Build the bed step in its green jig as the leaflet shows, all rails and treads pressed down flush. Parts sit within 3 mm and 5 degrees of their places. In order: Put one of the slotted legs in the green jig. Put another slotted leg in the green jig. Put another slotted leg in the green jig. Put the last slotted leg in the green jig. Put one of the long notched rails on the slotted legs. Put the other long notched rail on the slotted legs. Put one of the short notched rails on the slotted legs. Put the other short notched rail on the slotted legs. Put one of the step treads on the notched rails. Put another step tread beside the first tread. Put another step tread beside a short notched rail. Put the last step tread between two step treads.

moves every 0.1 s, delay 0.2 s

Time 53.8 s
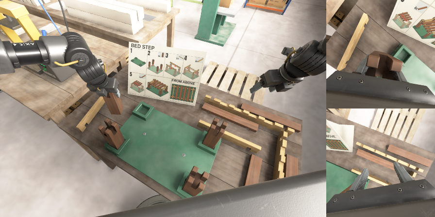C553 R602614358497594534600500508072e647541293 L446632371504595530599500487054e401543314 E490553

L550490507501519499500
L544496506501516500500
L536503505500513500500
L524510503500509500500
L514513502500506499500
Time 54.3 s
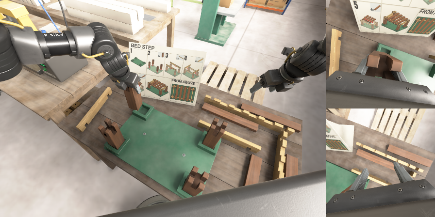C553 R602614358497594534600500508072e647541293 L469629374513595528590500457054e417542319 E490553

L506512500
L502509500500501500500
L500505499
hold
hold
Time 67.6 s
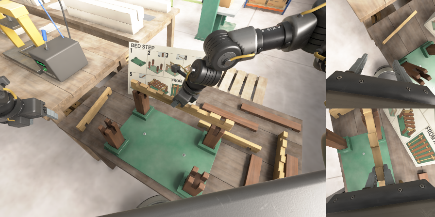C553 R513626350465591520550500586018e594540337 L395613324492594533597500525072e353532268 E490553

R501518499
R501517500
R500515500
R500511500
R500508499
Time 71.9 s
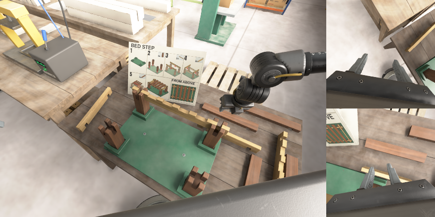C553 R575642353503594534600500491036e626546319 L350614316492594533597500525072e341543235 E490553

R506505502
hold
hold
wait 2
B499500499
B495500491
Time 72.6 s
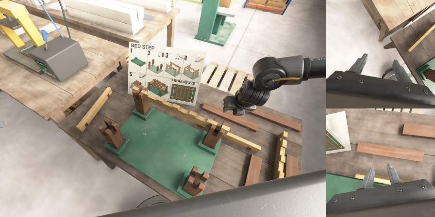C553 R579645354505594534599500485036e628548318 L350614316492594533597500525072e341543235 E490553

B488500476
R502499498 L502498500 B479501460
R504499497500500500500 B471501447
B466502440
L501499498 B464502436
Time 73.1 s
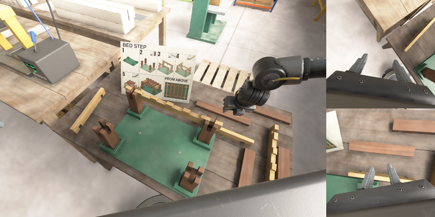C553 R580645354505594534599500485036e631548312 L351614316492594533597500525072e343543236 E490553

B464502435
B467501439
R499500500 B473501448
B480501461
B489500478
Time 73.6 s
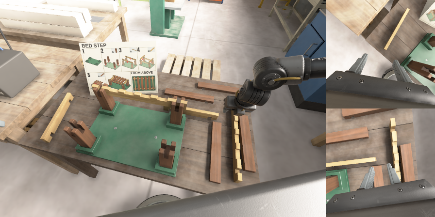C553 R580645354505594534599500485036e628548318 L351614316491594533597500525072e341543236 E490553

R498501502 L498501501
R496500503 L497502500
hold
hold
hold
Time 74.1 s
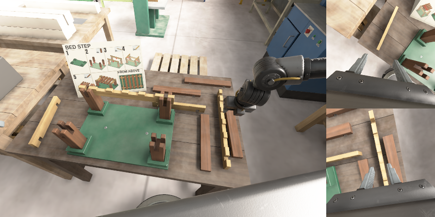C553 R579645354505594534599500485036e628548318 L351614316492594533597500525072e342543235 E490553

hold
hold
hold
hold
hold
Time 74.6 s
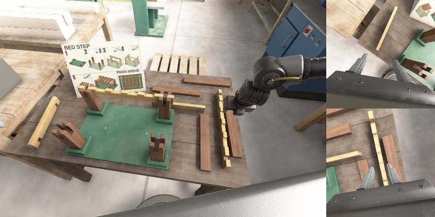C553 R579645354505594534599500485036e627548318 L350614316492594533597500525072e341543235 E490553

hold
R500506500500500500497
R500513500
R500526500
R500535501
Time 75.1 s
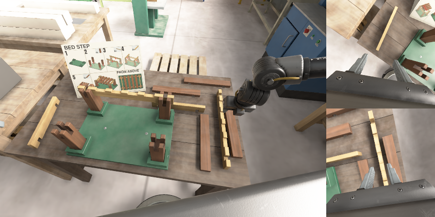C553 R579646354505594534599500485033e627550319 L350614316492594533597500525072e341543235 E490553

R500542500
R500542500
R500539499e493523503
R500532500e494519502
R500521500e497512501
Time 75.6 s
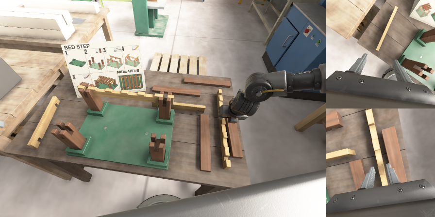C553 R579665355505594533599500485033e624562320 L350614316492594533597500525072e341543235 E490553

R500512499e498508500
R500505500e499503500
hold
R500500500
R500500500500500500467
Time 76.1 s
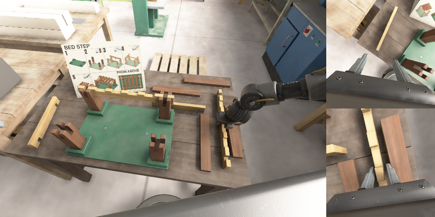C553 R579673355505594534599500485033e623566321 L350614316492594533597500525072e341543235 E490553

hold
hold
hold
hold
hold
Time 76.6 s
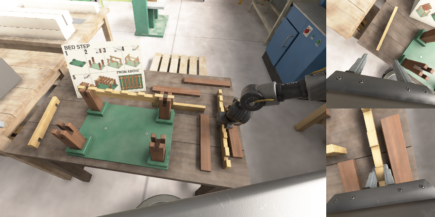C553 R579673355505594534599500485018e623566321 L350614316492594533597500525072e341543235 E490553

R500495500
R500488500
R499476500
R498466499500499500500
R494456498500498500500
R489452497500495500500e501469501
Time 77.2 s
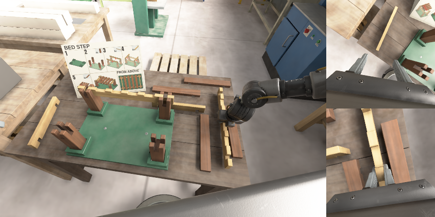C553 R579665354505594534599500485018e624561320 L350614316492594533597500525072e341543235 E490553

R480451495500491500500
R473453493500488500500
R465455491500485500500
R461457489500484499500
R459458489500483499500
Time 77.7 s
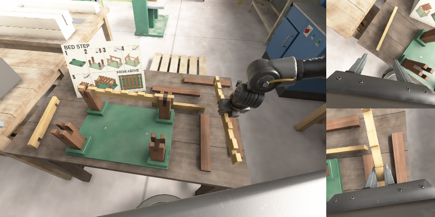C553 R569642352499594534600501501018e623547322 L350614316492594533597500525072e341543235 E490553

R459458489500482500500e475467512
R457461488500482500500
R455465487500482500500
R452474486500482500500
R450481486500482500500
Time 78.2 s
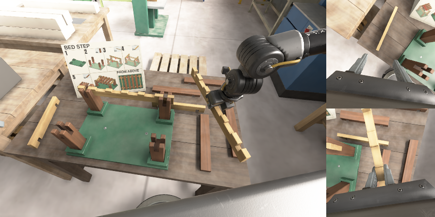C553 R548622346490594533595500531018e610532329 L350614316491594533597500525072e341543235 E490553

R446489485500483500500
R444493484500483501500e451492516
R443497483500482501500e450494514
R443497483500482500500e450495512
R443497483500482500500e448497509
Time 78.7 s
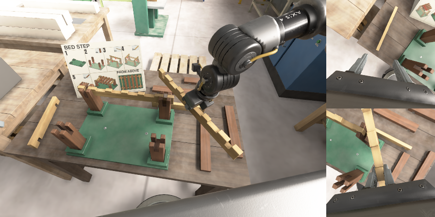C553 R521617339480594528582500558018e588527336 L351614316491594533597500525072e341543235 E490553

R443496483500483500500e449498506
R443497483500483501500e452500503
R443497483500483501500e453501501
R444496483500483501500e455502499
R444496483500483500500e454502497
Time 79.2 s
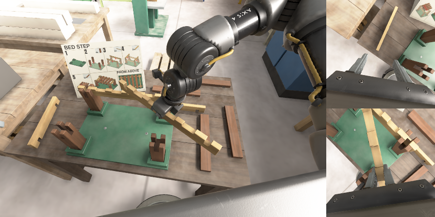C553 R493616331473594521560500580018e562526339 L351614316492594533597500525072e341543235 E490553

R444497483500483500500e455503495
R444497483500482501500e457504493
R444497482500483501500e458503491
R446497483500483501500e459503489
R452502485500485501500e462507489
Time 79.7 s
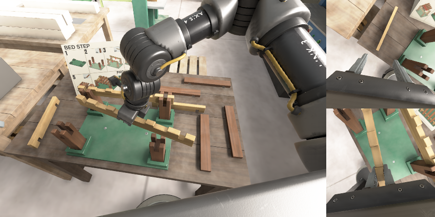C553 R465615322468594511534500594018e540527337 L351614316492594533597500525072e341543235 E490553

R461508488500488501500e468510490
R474514492500492500500
R484516496501495500500
R494515498
R499510499
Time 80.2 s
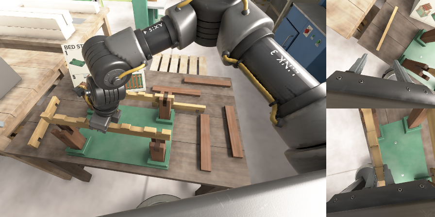C553 R447619317467594505515500599018e525532332 L351614316492594533597500525072e342543235 E490553

R501505500
hold
hold
hold
R501502500
R501504500
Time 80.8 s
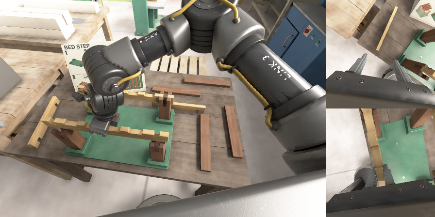C553 R446622317467594505515500599018e523534332 L351614316492594533597500525072e341543235 E490553

R501506500499500500500
R500507500
R500509500
R500510499
R501513500
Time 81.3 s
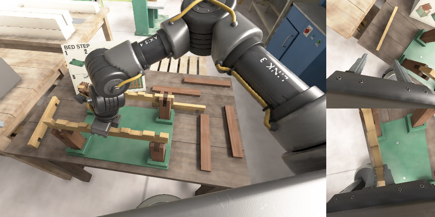C553 R446626317467594504515501599018e523537333 L351614316492594533597500525072e341543235 E490553

R501515500
R501517500
R500516500
R501515500
R501512500
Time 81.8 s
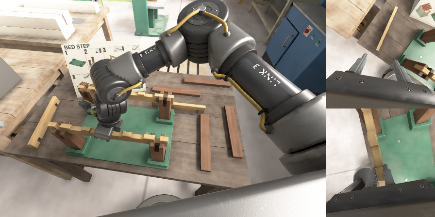C553 R446633317467594504515501599018e522543333 L351614316492594533597500525072e341543235 E490553

R500508500
R501505500
R501506500
hold
hold
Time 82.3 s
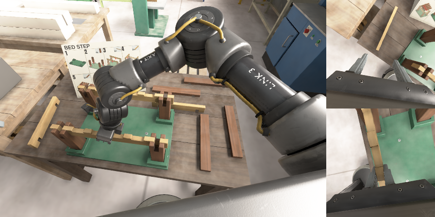C553 R446636317466594505515500599018e522545333 L350614316492594533597500525072e341543235 E490553

R501502500
R501500500500500500518
R501499500
hold
hold
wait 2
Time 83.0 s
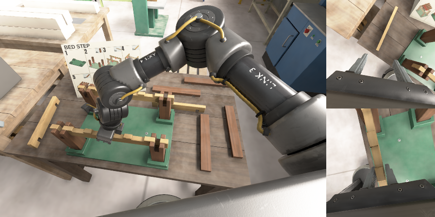C553 R447636317466594505515500599036e522545333 L351614316492594533597500525072e341543235 E490553

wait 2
R500495500
R500488500
R501477500
R502467501
R506462505
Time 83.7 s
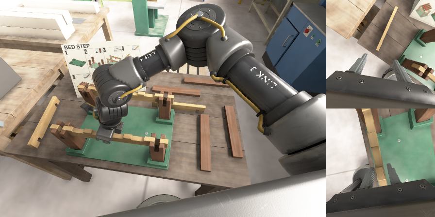C553 R446633317466594505515500599036e523542333 L350614316492594533597500525072e341543235 E490553

R512463512
R522472520
R531482528e538484511
R538491535e543490512
R541496539
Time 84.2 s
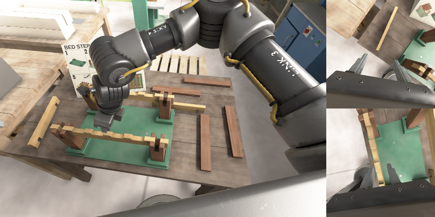C553 R453617323466594505515500599036e534530336 L351614316492594533597500525072e342543235 E490553

R543499540
R544499541
R544499541
R544499541
R543498540
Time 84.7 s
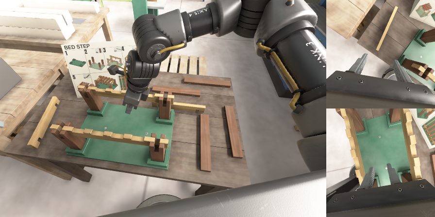C553 R473615342466594505514500599036e557530340 L350614316492594533597500525072e341543235 E490553

R542498540
R542499540e535497497
R543499540
R543498541500501500500
R542499539
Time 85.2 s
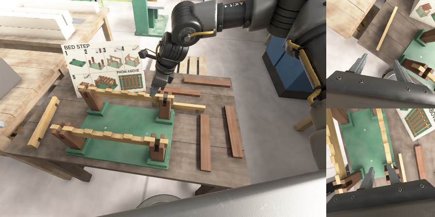C553 R495614362466594505514500599036e576529340 L350614316492594533597500525072e341543235 E490553

R538503536
R533509531
R524518523
R516526515
R508535507
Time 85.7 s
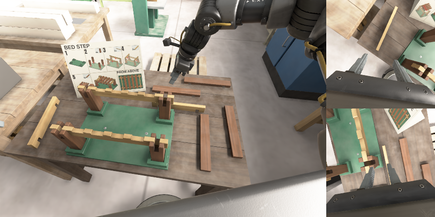C553 R513616379466594505515500599036e584532339 L350614316492594533597500525072e341543235 E490553

R503539503
R501538500
R501532500
R500523500
R500513500
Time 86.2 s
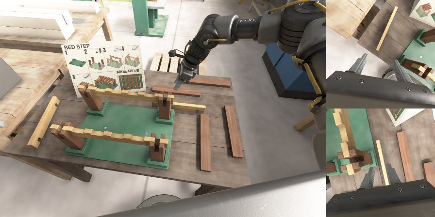C553 R517633382466594505515500599036e583544340 L350614316492594533597500525072e341543235 E490553

R500506500
hold
hold
hold
R501505500
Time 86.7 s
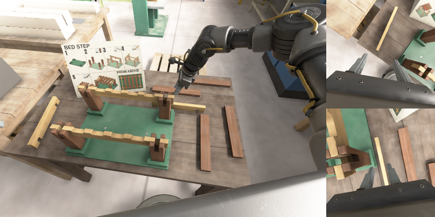C553 R517639382466594505515500599036e583546341 L350614316492594533597500525072e341543235 E490553

R503511499
R506523499
R508532499
R508541499
R506542499
R504542499
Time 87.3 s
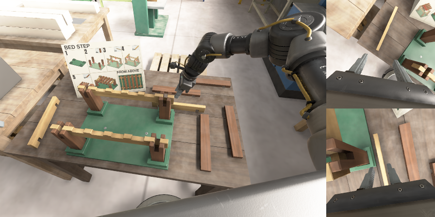C553 R519649382466594505515500599036e583554341 L350614316492594533597500525072e341543235 E490553

R502539499
R501535499
R501528500
R500519500
R500512500
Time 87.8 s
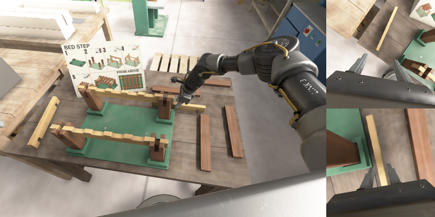C553 R520668381466594505515500599036e579567340 L351614316492594533597500525072e341543235 E490553

hold
hold
R500500500
R500500500500500500464
hold
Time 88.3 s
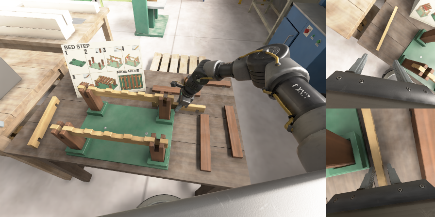C553 R520672382466594505515500599036e578570340 L350614316492594533597500525072e341543235 E490553

hold
hold
hold
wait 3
R500494500
R500488500
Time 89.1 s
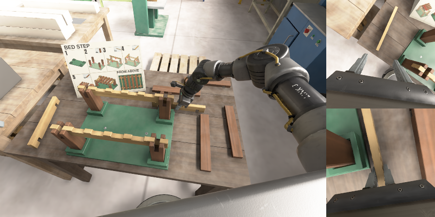C553 R520672382466594505515500599017e578570340 L350614316492594533597500525072e341543235 E490553

R500476500e506479502
R501466499
R501456498500503500500
R502454495499506500500
R503455493500510500500
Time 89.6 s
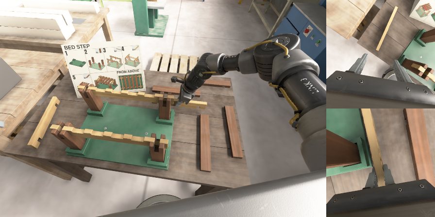C553 R520660381466594506517500599017e582560341 L350614316492594533597500525072e341543235 E490553

R504460490500513500500
R504464488500517500500
R505466486499519500500
R506468486499520500500
R506468486500520500500
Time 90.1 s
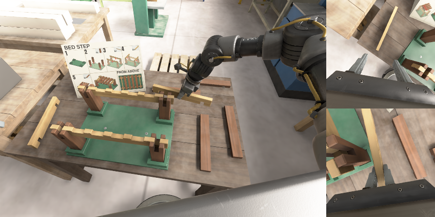C553 R522641376469594514540500591017e592548338 L350614316492594533597500525072e341543235 E490553

R506468486500520500500
R506467485500520500500
R504469485499520500500e502477496
R501472484500521500500e495477498
R496478482500520500500e487481501
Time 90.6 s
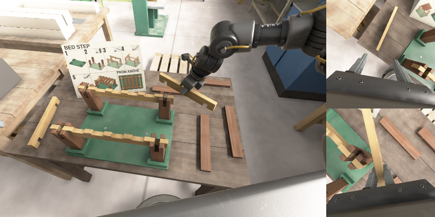C553 R525625369475594524569500572017e597538336 L350614316492594533597500525072e341543235 E490553

R490482480500520500500e480482503
R484488478499520500500
R479492477499521500500
R476495475500521500500
R476496475500520499500e450482505
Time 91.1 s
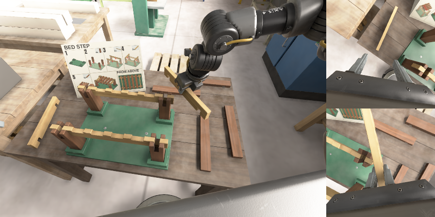C553 R519616359484594531590501543017e587530337 L350614316491594533597500525072e341543235 E490553

R476496475500521499500e444477501
R476495475500521499500e443475497
R476496474500521500500e443475492
R477497475500520500500e445478489
R480502478500518500500e452488490
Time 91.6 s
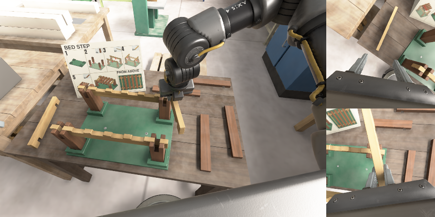C553 R508615347497594534600500509017e560520337 L351614316491594533597500525072e341543235 E490553

R483508481499515500500e459495491
R489513487499510500500e468497492
R493515493500506500500e478503496
R497515496e487509500
R499512498500501501500
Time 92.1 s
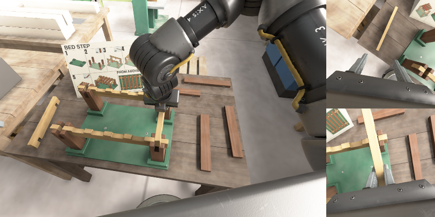C553 R500619339505594534599500486017e541516333 L351614316492594533597500525072e341543235 E490553

hold
hold
hold
hold
R500501500
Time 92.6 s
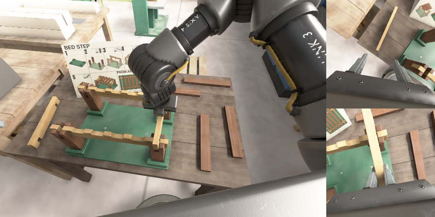C553 R500622339505594534599500486017e540519334 L350614316492594533597500525072e341543235 E490553

R500504500
R501506500
R501506500
R500505500
R500505500
R500506500
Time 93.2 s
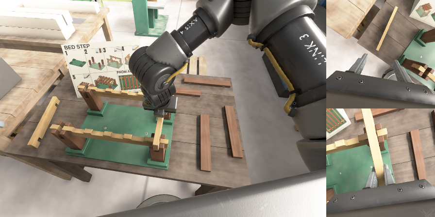C553 R500625339505594534599500486017e539521335 L350614316492594533597500525072e341543235 E490553

R500506499
R500506499
R500505499
R500506500
R500506500
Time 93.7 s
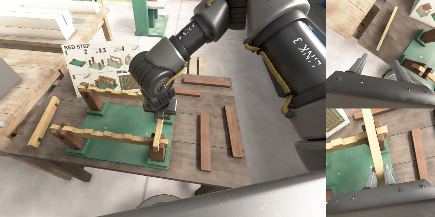C553 R500628339505594534599500485017e538524335 L350614316492594533597500525072e341543235 E490553

R501506500
R501505500
R500506500
R500506500
R501506500
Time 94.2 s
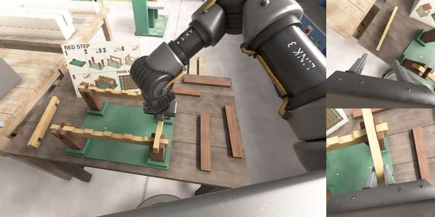C553 R500631339505594534599500485017e538527336 L351614316492594533597500525072e341543235 E490553

R501506500
R500506500
R500506500
R500505500
R501505500
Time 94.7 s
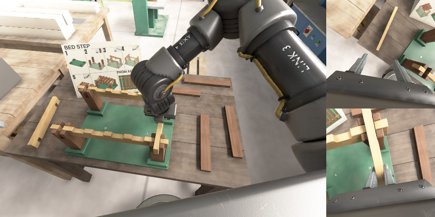C553 R500634339505594534599500485017e537530336 L351614316492594533597500525072e341543235 E490553

R501506500
R501506500
R500506499
R500506500
hold
